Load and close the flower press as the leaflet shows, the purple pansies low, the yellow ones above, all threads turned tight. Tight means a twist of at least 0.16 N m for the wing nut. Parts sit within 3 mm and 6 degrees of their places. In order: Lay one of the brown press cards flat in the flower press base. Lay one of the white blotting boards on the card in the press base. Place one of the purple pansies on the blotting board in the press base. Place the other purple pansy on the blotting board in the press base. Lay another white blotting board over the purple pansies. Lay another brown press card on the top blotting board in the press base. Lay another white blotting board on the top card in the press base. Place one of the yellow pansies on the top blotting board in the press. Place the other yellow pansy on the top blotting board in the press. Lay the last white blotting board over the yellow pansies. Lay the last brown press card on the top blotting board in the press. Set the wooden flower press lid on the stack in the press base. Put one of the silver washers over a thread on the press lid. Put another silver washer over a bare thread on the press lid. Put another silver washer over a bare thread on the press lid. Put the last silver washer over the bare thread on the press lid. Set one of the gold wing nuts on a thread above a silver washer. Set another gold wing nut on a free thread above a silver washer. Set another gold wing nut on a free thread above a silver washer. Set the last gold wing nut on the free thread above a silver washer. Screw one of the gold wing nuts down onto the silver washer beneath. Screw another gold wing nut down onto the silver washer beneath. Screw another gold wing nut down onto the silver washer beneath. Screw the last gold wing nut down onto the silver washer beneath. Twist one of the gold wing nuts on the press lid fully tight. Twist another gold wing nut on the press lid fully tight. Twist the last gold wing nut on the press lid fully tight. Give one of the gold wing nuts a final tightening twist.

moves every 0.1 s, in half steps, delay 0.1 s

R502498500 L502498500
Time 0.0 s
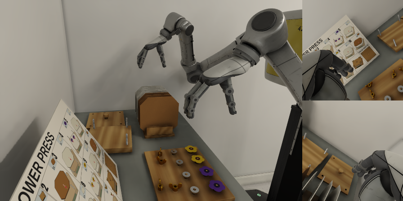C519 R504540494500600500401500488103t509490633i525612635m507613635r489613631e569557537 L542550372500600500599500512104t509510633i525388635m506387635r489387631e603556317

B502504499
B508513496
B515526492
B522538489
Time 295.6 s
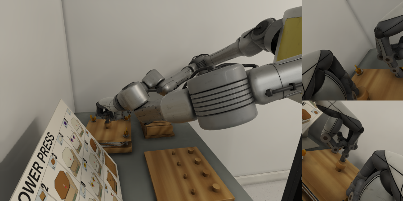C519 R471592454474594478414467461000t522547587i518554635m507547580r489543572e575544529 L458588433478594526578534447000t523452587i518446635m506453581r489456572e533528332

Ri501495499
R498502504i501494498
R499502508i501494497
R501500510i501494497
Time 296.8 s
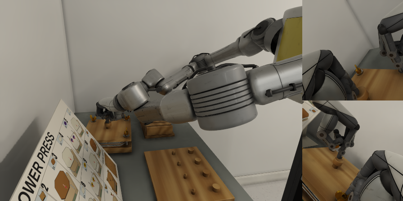C519 R471593457473594478414466461000t522547587i519550634m507547580r489543572e576543530 L458588433478594526578534447000t523452587i518446635m506453581r489456572e533528332

Ri502491496 Li498490502
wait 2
Ri501491496
R502502498 L498518498
R501502492 L496512500i498489502
R503502486i501490496 L494506500
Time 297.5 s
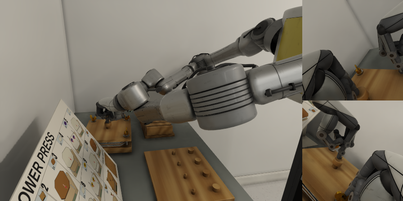C519 R471593457473594478414466461000t522547587i520549633m507547580r489543572e576543530 L458588433478594526578533447000t523452587i518446635m506453581r489456572e532528333

R505502480i501490496 L496494500
R506498477i500487494 L500480498
R507484485i498492496 L504462498
R508470493i498495497 L512456493i500504499
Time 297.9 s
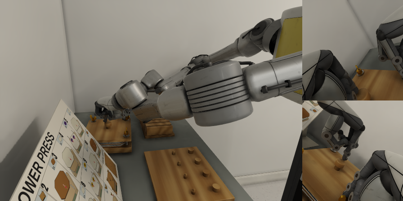C519 R470593454474594478414467461000t522547587i521544632m507547580r489543572e575544529 L457586433478594526579532447000t523452587i517440637m506453581r489456572e531524332

R506458498i502493496 L530468478i501507498
R500450494i500501500 L549488462i501506498
R489444481i499506503 L562500447e511504433
R477440466i498508504 L568504445e515504431
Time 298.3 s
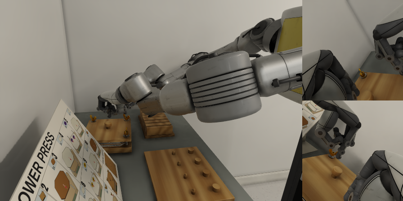C519 R470584453474594478414467461000t522547587i521541630m507547580r489543572e572539530 L464581428478594525578533447000t522452587i519450634m506453581r489456572e532522321

R464444446500498498500i499506503 L567508449i500498501
R455462435i499504501 L555508458500500498500
R457500437500500500500i499504501 L540510469
R467534452i500502501 L525506482
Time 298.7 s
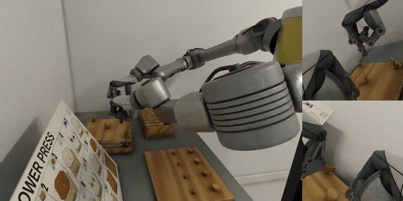C519 R462575442475594477414467461000t522547587i519549633m507547580r489543572e561537522 L476582418478594526579533448000t522452587i519449634m506453581r489456572e536525309

R480538469 L513504491
R491530483
R499524492i500501500
R502522496
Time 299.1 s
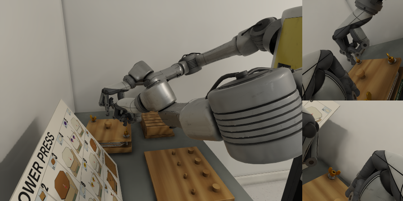C519 R458582436475594478414467461000t522547587i519551634m507547580r489543572e559543516 L478583417478594525579532448000t522452587i519448634m506453581r489456572e537525308

R502520498
R502518498
R502514500 L502498500
R502510500
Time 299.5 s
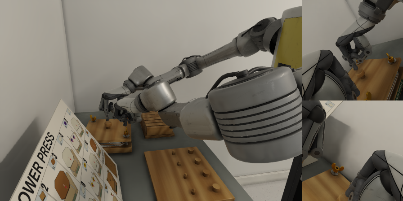C519 R458587436474594477414467461000t522547587i519551634m507547580r489543572e559546515 L478583417479594525579532448000t522452587i519448635m506453581r489456572e537525308

hold
L502498498
hold
R504500498
hold
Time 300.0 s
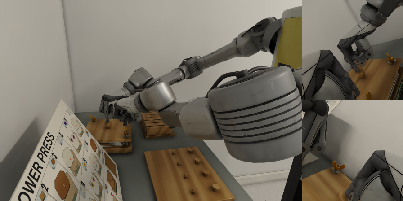C519 R458588436474594478414467461000t522547587i519551634m507547580r489543572e560546515 L478583417479594525579532447000t522452587i519448635m506453581r489456572e537525308

R502504498
R502510498i499503501
R502516498
R502518500i499503501
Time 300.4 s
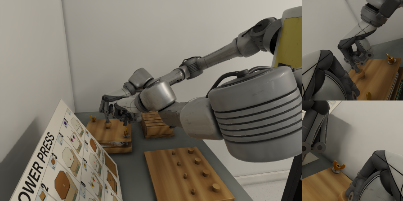C519 R458588436474594477414467461000t522547587i519552634m507547580r489543572e560547515 L478583417478594525579532447000t522452587i519448635m506453581r489456572e537525308

hold
R500520500
hold
Ri499502501
hold
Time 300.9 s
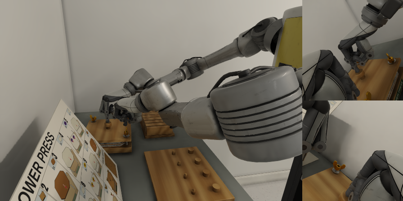C519 R458588436473594477414466461000t522547587i519552634m507547580r489543572e560547515 L478583417478594525579532447000t522452587i519448635m506453581r489456572e537525308

Ri500501500
Ri500500499
Ri500499499
Ri499504501 L498500500
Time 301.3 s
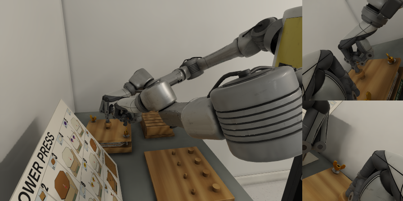C519 R458588436473594477414466461000t522547587i519552634m507547580r489543572e560547514 L478583417478594525579532448000t522452587i519448635m506453581r489456572e537525308

R502522500i499505502 L490502505
Ri500498500 L483510509
Ri499502501 L481522509
Ri500498499 L482532505
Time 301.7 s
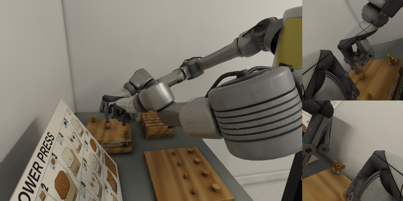C519 R458588436473594477414466461000t522547587i519551634m507547580r489543572e560547514 L476585418479594525579532447000t523452587i519448635m506453581r489456572e536527311

Ri501496498 L490532503
Ri500497499 L498528502e503518510
Ri500498499 L508516505
Ri500497499 L513506509
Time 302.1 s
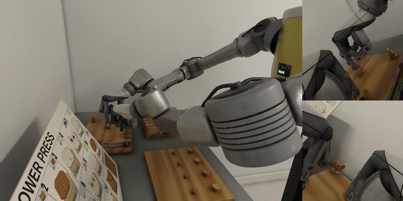C519 R458588435473594477414466461000t522547587i519550634m507547580r489543572e560547514 L474591419479594525579532447000t523452587i519448635m506453581r489456572e537531313

Ri501495498 L517500513
R504520500i501495498 L519500513
Ri501494497 L525500508
Ri501493497 L532500504
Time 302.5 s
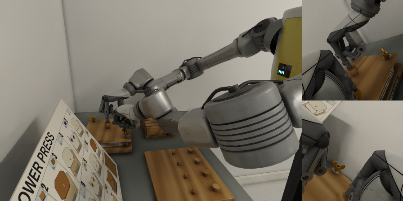C519 R458588435473594477414466461000t522547587i519550634m507547580r489543572e560547514 L478591421478594525579532448000t523452587i519447635m506453581r489456572e537532314

L532500494i500502499
L527500486i500503499
Ri501492497 L516500477i500503499
Ri502491496 L506500472
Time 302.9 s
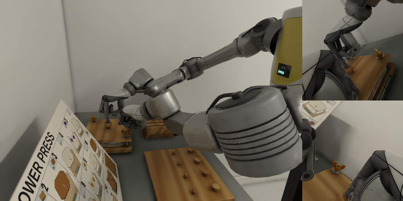C519 R458588435473594477414466461000t522547587i519550634m507547580r489543572e560547514 L484591420478594525579532447000t523452587i519448635m506453581r489456572e539533310

Ri502490495 L496500470i500502499
Ri502490495 L486500471e501488484
L474498476
Ri501490495 L469498482
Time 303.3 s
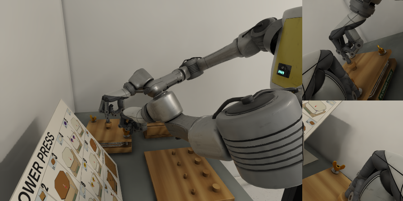C519 R457588436473594477414466461000t522547587i521548633m507547580r489543572e560547514 L482591415478594525579532447000t522453587i519452633m506453581r489456572e539532306

Ri500488495 L467498492i499496501
Ri500489495 L468500500
Ri500490495 L475498512i499494502
R504520500 L483498519
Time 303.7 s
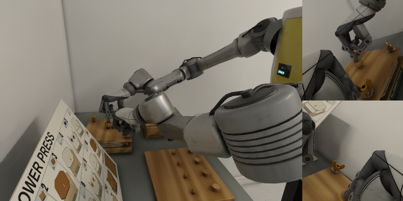C519 R458588435473594477414466461000t522546587i520547633m507547580r489543572e560547514 L476592413479594525579532447000t522453587i519452633m506453581r489456572e538531308

Ri500495497 L494498525i499496501
R504522502i500496498 L504500530
Ri501495497 L514500529i499496501
Ri501492497 L524500526e497504516
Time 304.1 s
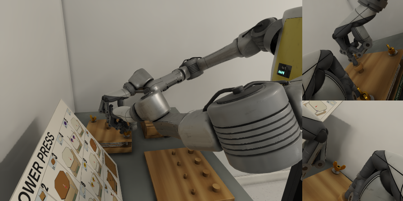C519 R457588435473594477414466461000t522547587i519547633m507547580r489543572e560547514 L474591418478594525579532448000t522453587i519451634m506453581r489456572e537532313

Ri501493497 L531500520i499495501
L535502512
Ri500496498 L536502501i499497501
Ri500496498 L531500492i499497501
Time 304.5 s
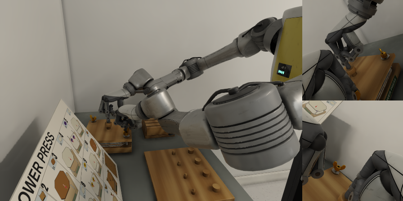C519 R457588435473593477415466461000t522547587i519547633m507547580r489543572e560547514 L480591422478594525579532448000t522452587i518447635m506453581r489456572e538533313

Ri500496498 L521500482i500499500
Ri500497498 L510500475i500501499
L500500470i500501499
L490500471i500503499
